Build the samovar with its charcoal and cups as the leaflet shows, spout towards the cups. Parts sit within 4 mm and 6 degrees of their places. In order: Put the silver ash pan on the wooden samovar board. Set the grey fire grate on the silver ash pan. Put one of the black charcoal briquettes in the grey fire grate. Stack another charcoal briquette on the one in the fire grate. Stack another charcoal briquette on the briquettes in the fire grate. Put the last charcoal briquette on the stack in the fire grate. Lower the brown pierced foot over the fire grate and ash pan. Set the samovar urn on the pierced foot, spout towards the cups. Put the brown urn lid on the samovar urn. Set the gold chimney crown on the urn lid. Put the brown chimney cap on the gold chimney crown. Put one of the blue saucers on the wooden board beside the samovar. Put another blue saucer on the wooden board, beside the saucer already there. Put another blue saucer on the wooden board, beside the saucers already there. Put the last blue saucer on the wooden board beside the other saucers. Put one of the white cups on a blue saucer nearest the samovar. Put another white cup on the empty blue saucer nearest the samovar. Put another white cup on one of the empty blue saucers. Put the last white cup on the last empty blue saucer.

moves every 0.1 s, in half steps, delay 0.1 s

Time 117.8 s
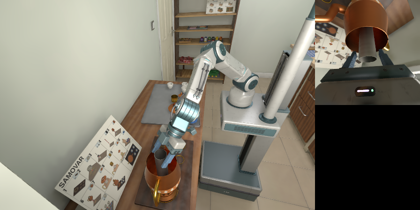C538 R487641338450583473547500412068e557571430

hold
hold
hold
R500502500
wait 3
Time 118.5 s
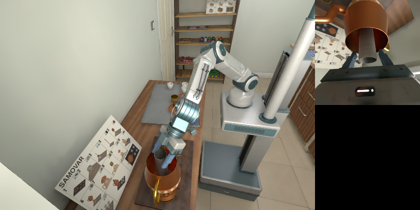C538 R487641338450583474547500412068e557571429

R507476505
R512452510
R520428526
R524424544500500498500
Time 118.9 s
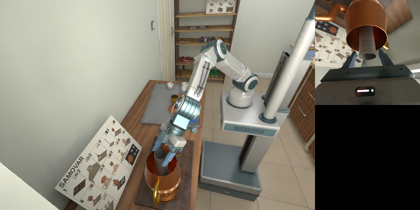C538 R488637339450583474547500412068e558569431

R517446572502500498500
R508482596503500495500
R500518606
R495536605501498496500e511476573
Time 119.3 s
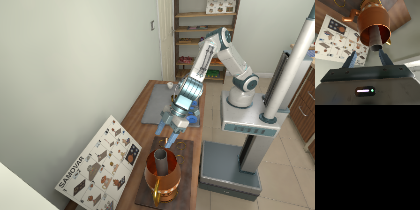C538 R491626353451583474547500412068e564559442

R501544604501498496500e510480569
R504544605503498495500e516480564
R512542604e523478559
R517542603503500495506
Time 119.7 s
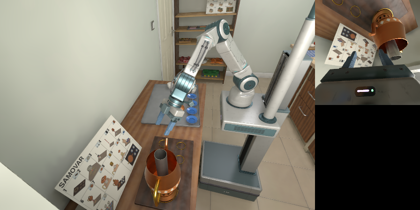C538 R491634375454585474548500412068e568554457

R522540604
R526538603501498496500
R528536603501498496500
R526538605
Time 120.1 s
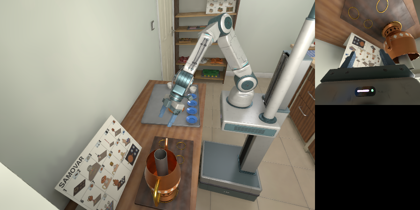C538 R496643396456586475548500413074e574549468

R526538603504500497500
R528538603503498495500e525496552
R528536603503498495500e522500557
R528538604e523502559
